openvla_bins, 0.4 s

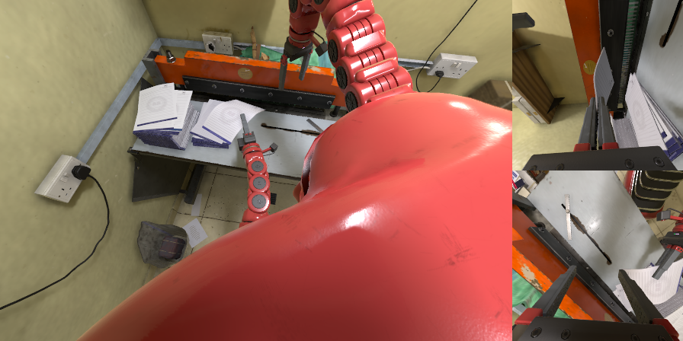R 125 -314 677, 0 43 90, -83 51 -25, 80. L -50 -202 739, -23 -88 42, 0 43 90, 2. Camera 733, 0 -43 -90

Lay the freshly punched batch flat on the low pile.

128 128 128 128 128 128 255 97 103 162 131 111 95 0
